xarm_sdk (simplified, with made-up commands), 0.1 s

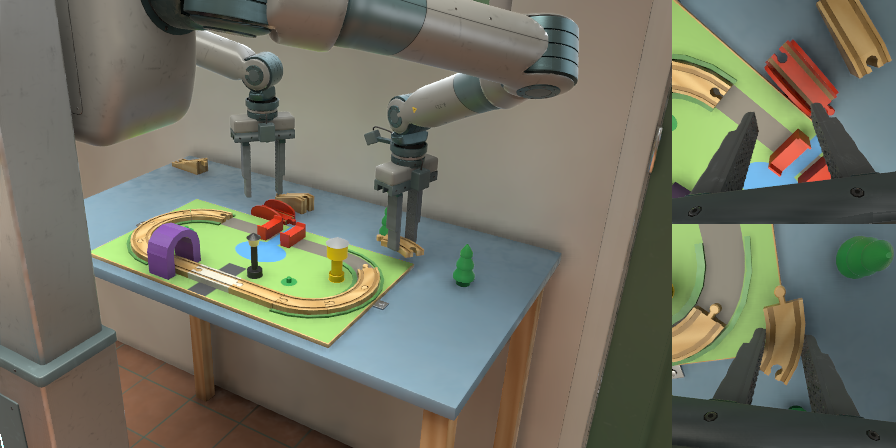R 544 -254 56, 0 0 -100, 96 -28 0, 39. L 543 87 84, -1 0 -100, 77 -63 -1, 58. Base. Camera -573 -768 678, 77 46 -43, 52 -85 2
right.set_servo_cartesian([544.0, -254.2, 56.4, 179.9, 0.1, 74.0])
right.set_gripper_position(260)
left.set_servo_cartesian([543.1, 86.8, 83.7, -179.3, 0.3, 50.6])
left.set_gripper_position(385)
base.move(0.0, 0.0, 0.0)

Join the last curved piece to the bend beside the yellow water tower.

right.set_servo_cartesian([511.2, -216.7, 51.3, 180.6, -0.1, 70.5])
right.set_gripper_position(0)
left.set_servo_cartesian([605.9, 82.8, 70.8, -179.6, 0.0, 62.6])
base.move(0.2, 0.0, 0.0)
